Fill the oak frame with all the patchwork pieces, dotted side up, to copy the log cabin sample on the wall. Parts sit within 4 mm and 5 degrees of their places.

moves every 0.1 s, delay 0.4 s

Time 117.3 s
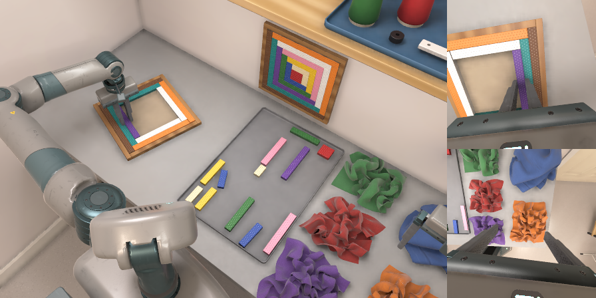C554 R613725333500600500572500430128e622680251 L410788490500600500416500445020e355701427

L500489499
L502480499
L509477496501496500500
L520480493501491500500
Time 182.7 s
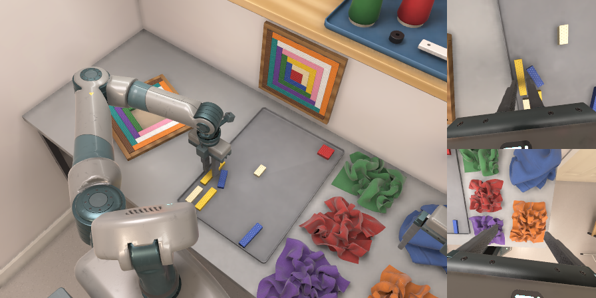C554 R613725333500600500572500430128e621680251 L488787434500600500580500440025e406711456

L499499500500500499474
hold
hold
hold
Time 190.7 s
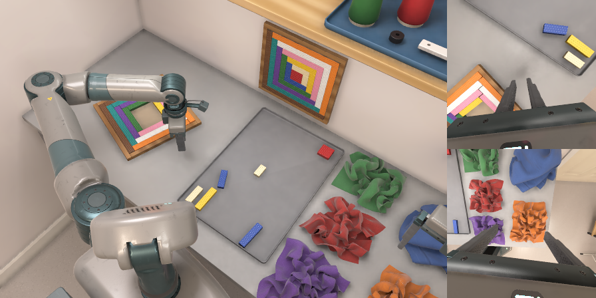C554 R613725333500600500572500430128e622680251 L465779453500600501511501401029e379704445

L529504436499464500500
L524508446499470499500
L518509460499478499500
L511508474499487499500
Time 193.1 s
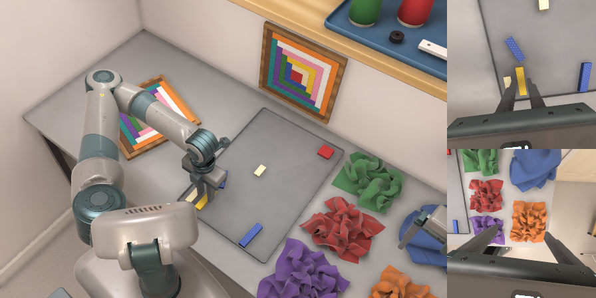C554 R613725333500600500572500430128e622680251 L484787411500600500580500440029e413715457

L500499500500500500470
hold
hold
hold
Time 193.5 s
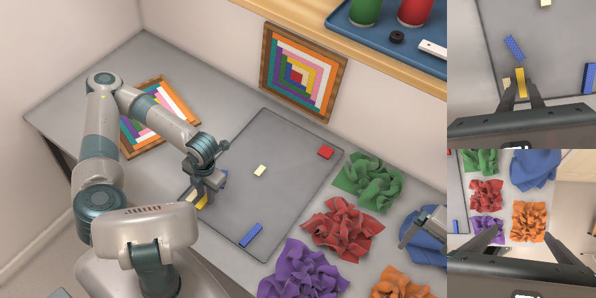C554 R613725333500600500572500430128e622680251 L484789411500600500580500440029e413716456

L499493499
L499482499
L497475503
L493474510501502499500
L484479523501504499500
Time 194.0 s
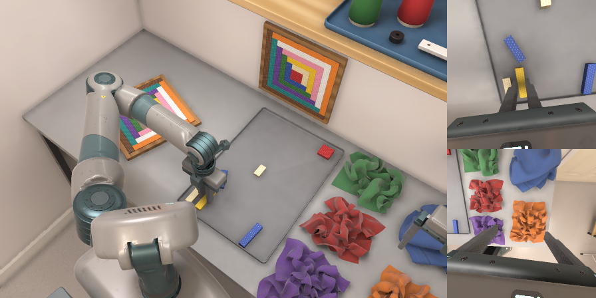C554 R613725333500600500572500430128e622680251 L484789411500600500580500440020e413716456

L475484538502506499500
L467490551502506498500
L462493558502507498500
L460496561503507498500
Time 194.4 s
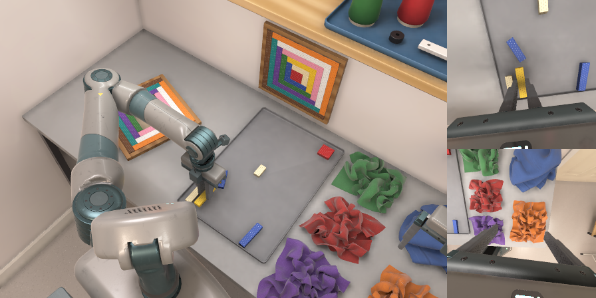C554 R613725333500600500572500430128e622680251 L484784412500600500580500440020e411712457

L460497562503508498500
L460499563503507498500
L460499563503508498500
L459499563503507498500
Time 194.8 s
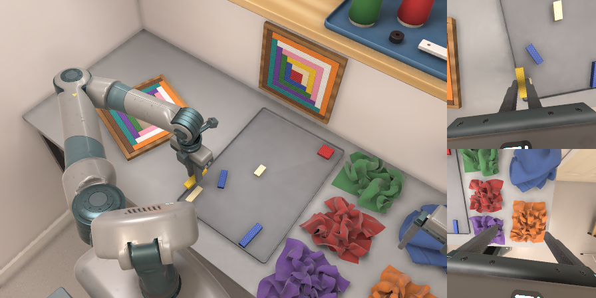C554 R613725333500600500572500430128e622680251 L476779425502600502576500434020e391708451

L459499562504508498500
L460499562503507498500
L460499562503508498500
L462501560503507498500
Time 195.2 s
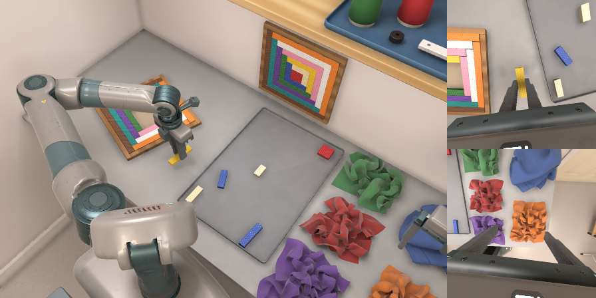C554 R613725333500600500572500430128e622680251 L461778448505600503569499427020e372705441

L464504556503507498500
L470508547503506498500
L478511534
L486511521502503499500
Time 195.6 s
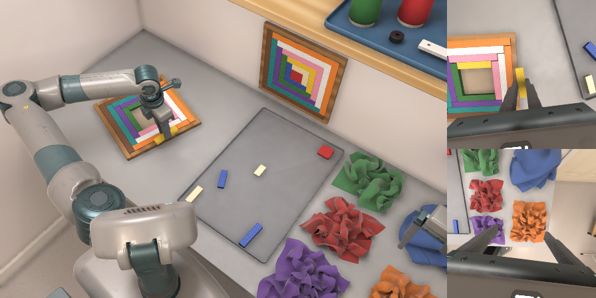C554 R613725333500600500572500430128e622680251 L449778467508600505563499422020e363702434

hold
L498502503
hold
hold
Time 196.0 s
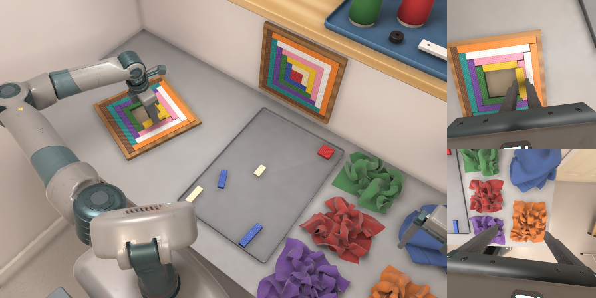C554 R613725333500600500572500430128e622680251 L436780487511599507556499417020e360702432

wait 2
L501499498
hold
L501498498
hold
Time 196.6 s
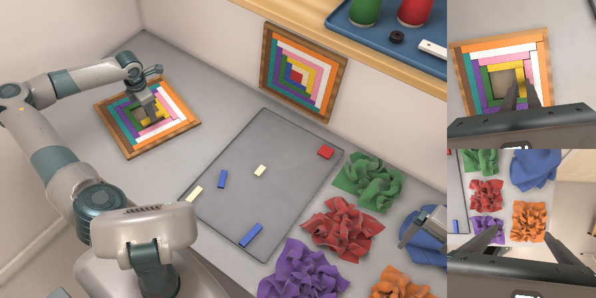C554 R613725333500600500572500430128e622680251 L434782490512599508555500416020e360702432

hold
hold
hold
hold
hold
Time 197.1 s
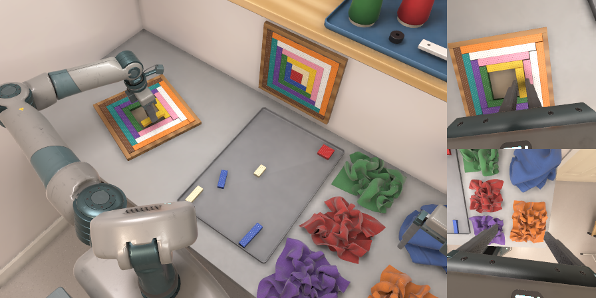C554 R613725333500600500572500430128e622680251 L435782489512599508555500416020e361702432

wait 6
L499500498
L497503498
L497508498
L498511498
L498509498
L498504498500500501500
L498501498499500502500
L499500498498500504500
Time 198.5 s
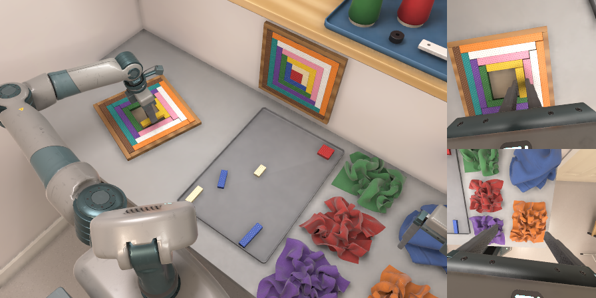C554 R613725333500600500572500430128e622680251 L434784489512599507555500416020e360702432

L500502498495500508500
L500504498493500510500
L501503498494499509500
L502502497e513501511
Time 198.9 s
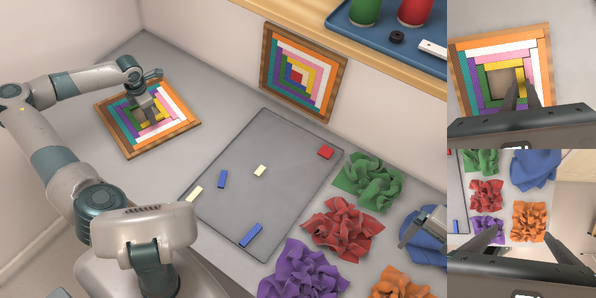C554 R613725333500600500572500430128e622680251 L434786489511599507555500416020e360702432

hold
L501498497
hold
hold
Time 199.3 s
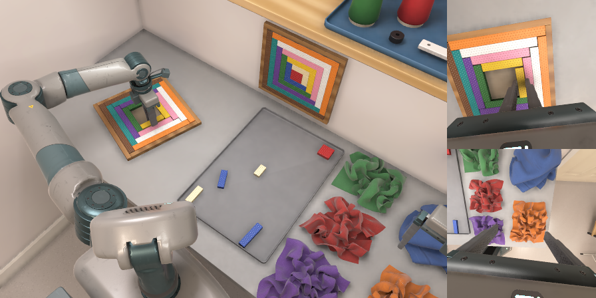C554 R613725333500600500572500430128e622680251 L434787489503600502555500416020e366705437

L500499498500500500510
hold
L500497499
L500489499
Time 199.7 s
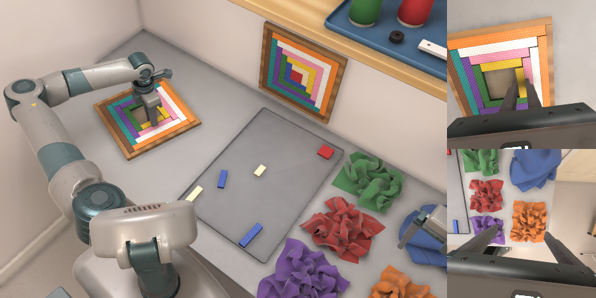C554 R613725333500600500572500430128e622680251 L434788488500600500555500417020e367704438

L501480498
L505477492
L512480483500499500500
L523486468500498500500
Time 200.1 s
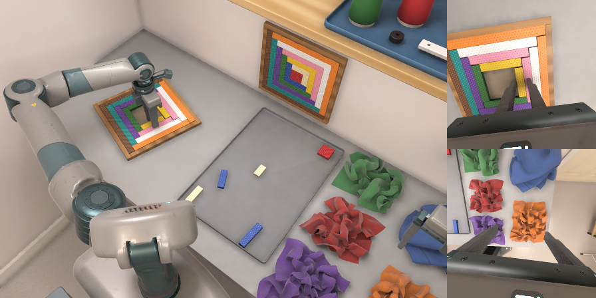C554 R613725333500600500572500430128e622680251 L434788488500600500555500417030e367704438

L534490456500496500500
L542493445499496500500
L546495440499496500500
L547497437499496500500e523503517
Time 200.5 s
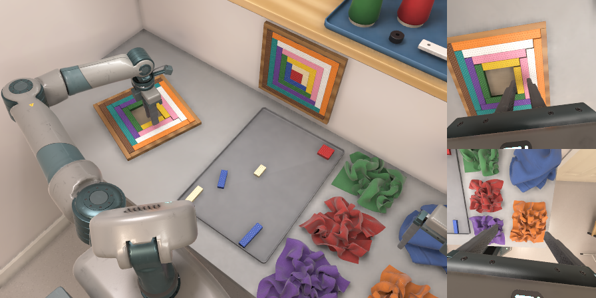C554 R613725333500600500572500430128e622680251 L435782487500600500555500417030e367703437

L548498437499496500500e530501520
L548498437499496500500e536504522
L548499437499496500500e542506524
L548500436499496500500e548509525
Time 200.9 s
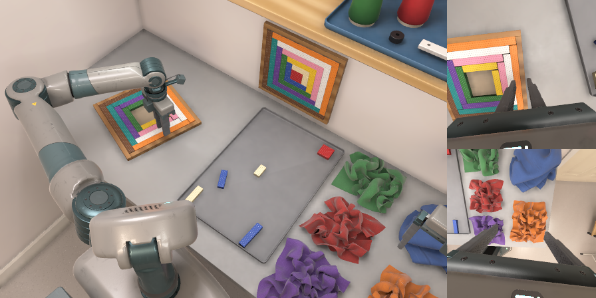C554 R613725333500600500572500430128e622680251 L449779470500600500559501419030e369704439

L548500436499496499500e557507525
L548499436499496499500
L547499437500496500500
L547499437499496500500
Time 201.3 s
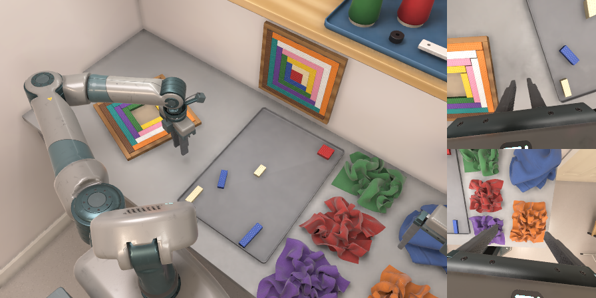C554 R613725333500600500572500430128e622680251 L465779449499600501563501422030e380705446

L547499437499496500500
L547499437499496499500e589510509
L547499437499496499500e593507503
L547499437500496499500
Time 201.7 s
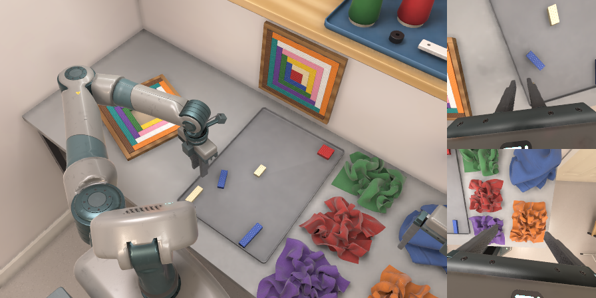C554 R613725333500600500572500430128e622680251 L481779428500600501567501425030e401708454

L547500438499496500500
L544502441499497500500
L540506447499497500500
L530508459
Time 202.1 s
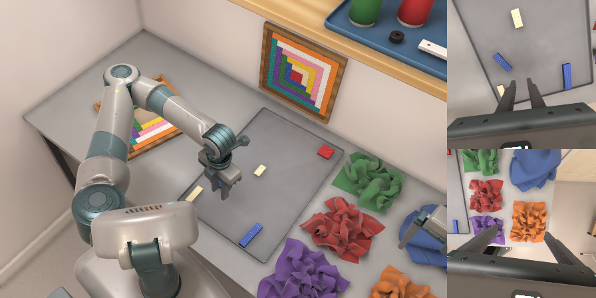C554 R613725333500600500572500430128e622680251 L497779407500600500570500429030e431711459

L521509471500498499500
L510506484
hold
hold
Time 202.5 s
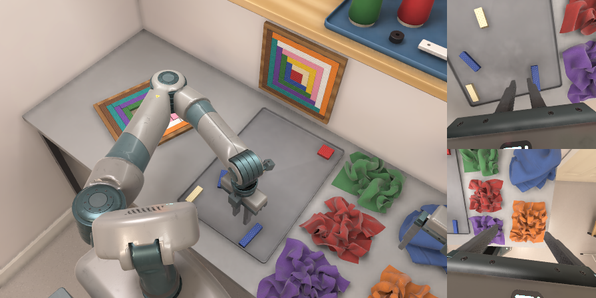C554 R613725332500600500572500430128e622680251 L511779389499600500573501431030e462714454

L499500500
hold
hold
hold
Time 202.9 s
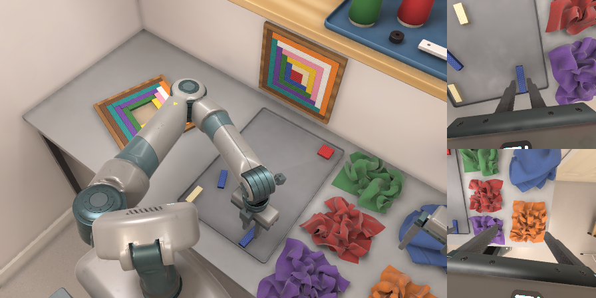C554 R613725332500600500572500430128e621680251 L519782380499600500574501433030e472717450

hold
L498500501
L497500502
hold
L498499501
hold
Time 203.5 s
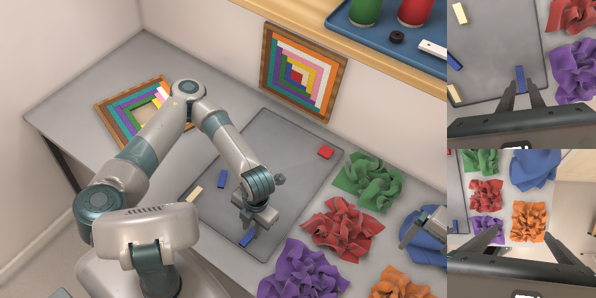C554 R613725332500600500572500430128e621680251 L519782380500600500574500433030e472717450

hold
L499508499
L499517499
L499520499
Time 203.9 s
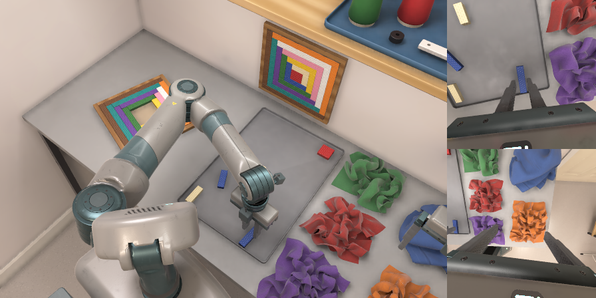C554 R613725332500600500572500430128e621680251 L518782380500600500574500433030e471717450

L499516500
L499509500
hold
hold
hold
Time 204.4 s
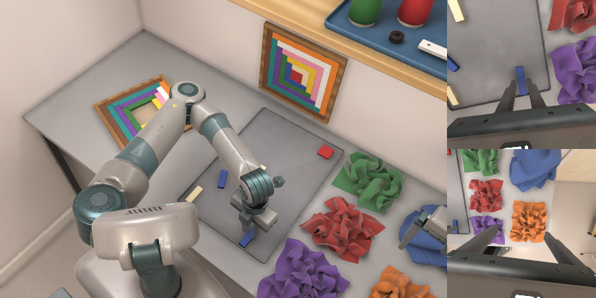C554 R613725332500600500572500430128e621680251 L518787380500600500574500433030e471721450

L499499500500500500469
hold
hold
hold
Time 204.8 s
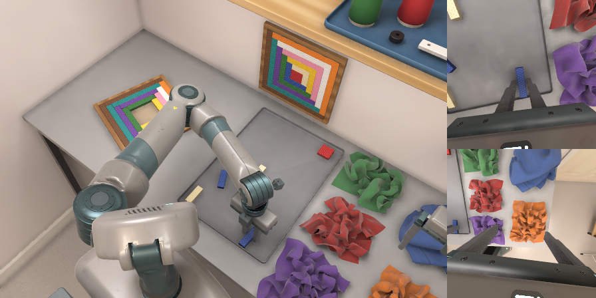C554 R613725332500600500572500430128e621680251 L518789380500600500574500433030e471722450

L499497500
L499488500
L498477501500501499500
L493473507500504499500
L486476516500509499500
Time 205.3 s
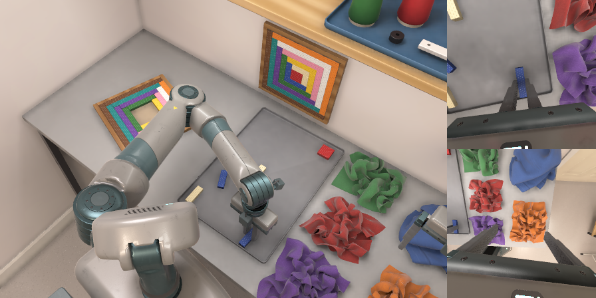C554 R613725332500600500572500430128e621680251 L518789380500600500574500433020e471722450

L473483530500515500500
L462487543501521499500
L454491553501525499500e416482520
L450494558501526498500
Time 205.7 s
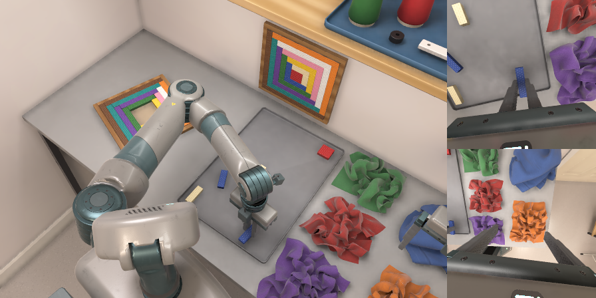C554 R613725332500600500572500430128e621680251 L518782381501600500572500431020e470718451

L449497560501527499500
L448499560502527499500
L448499560502527498500
L448499560502527498500
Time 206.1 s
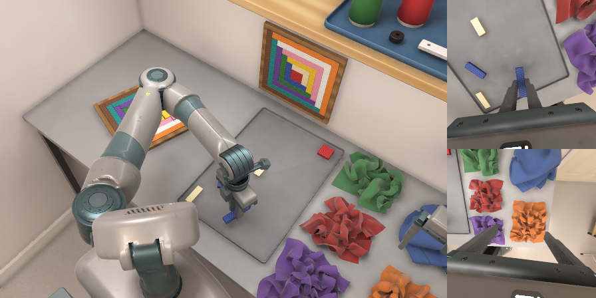C554 R613725332500600500572500430128e622680251 L508779393502600500557499418020e451713457

L448499560501527498500
L448499560501527498500
L449499559501527498500
L449499559501527498500
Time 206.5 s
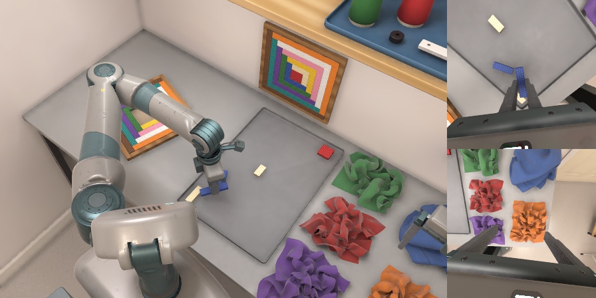C554 R613725333500600500572500430128e621680251 L488778416504600500525499403020e416709458

L449499559501527498500
L449499559500527498500
L448499559500527498500
L448499559500527499500
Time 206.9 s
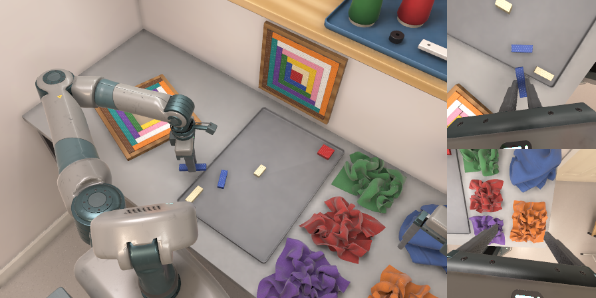C554 R613725333500600500572500430128e622680251 L473778434507600499498499400020e385706448

L448499559501527499500
L449499559501527499500
L449499559500527498500
L449500558500527498500
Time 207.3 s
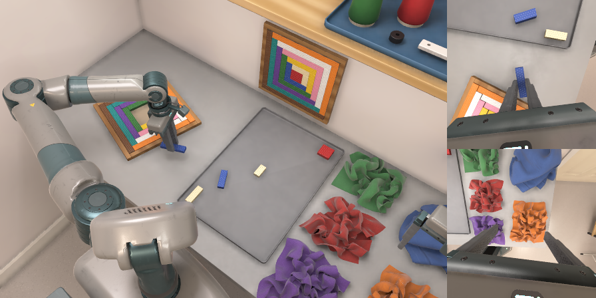C554 R613725333500600500572500430128e622680251 L454778457509599495463499407020e367703438

L451503555500526499500
L456507549500523499500
L467511538500518500500
L477512526500512500500
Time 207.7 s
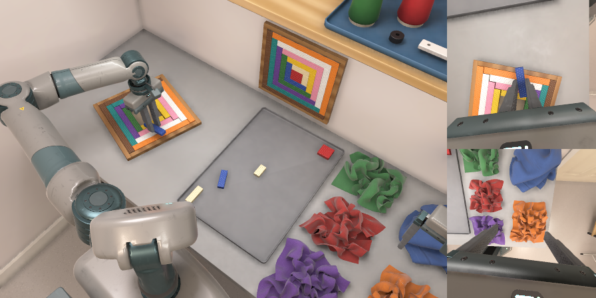C554 R613725333500600500572500430128e622680251 L436778477509599492436499423020e361702433

L488509514501507501500
hold
hold
hold
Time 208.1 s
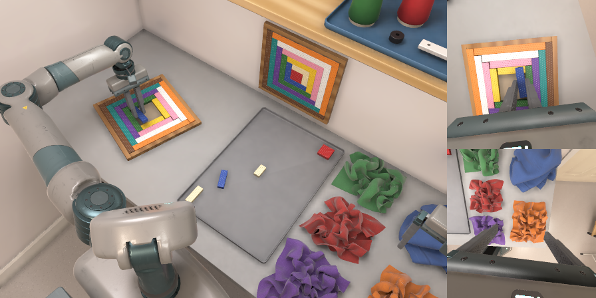C554 R613725333500600500572500430128e622680251 L422781493509599488419500441020e363703434

hold
hold
L501498498
L502498497
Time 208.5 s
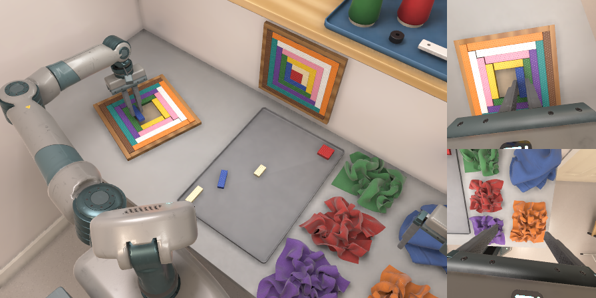C554 R613725333500600500572500430128e622680251 L420783496507599489417500445020e364703435

hold
L501498498
hold
hold
hold
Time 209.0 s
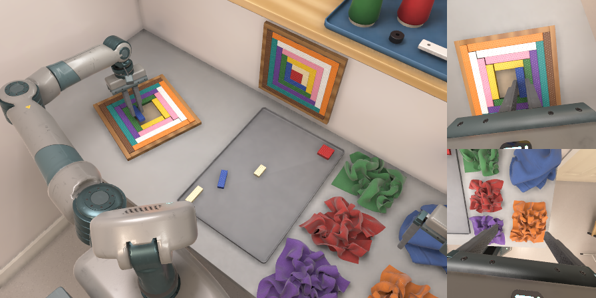C554 R613725333500600500572500430128e622680251 L420783495507599489417500445020e364703435

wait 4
L500500500
L499502501
L499507501
L499510500
L499509500
L499504501
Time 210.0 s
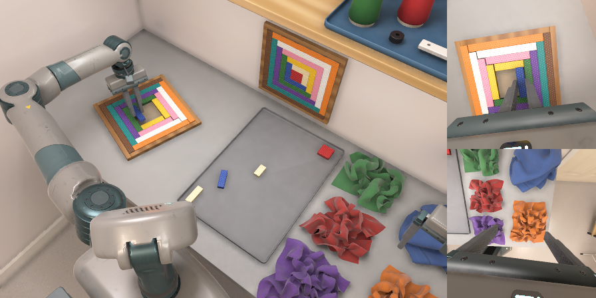C554 R613725333500600500572500430128e622680251 L420783495507599489417500445020e364703435

L499501501502500500500
L500500500504500502500
L500502499508500505500
L500504498510500507500
